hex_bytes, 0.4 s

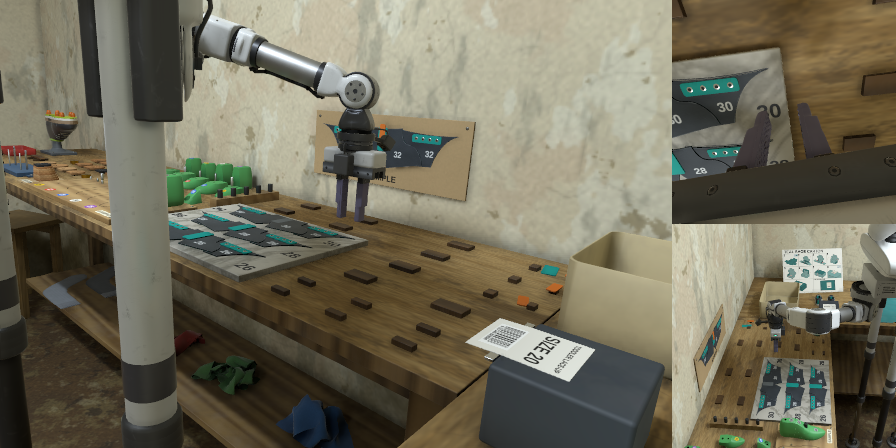R 39 204 905, -1 100 0, 81 1 -58, 30. Base. Camera 280, 1 24 97, 100 -6 0

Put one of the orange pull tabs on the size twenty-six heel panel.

A2AC4680380580678BBA2800800800
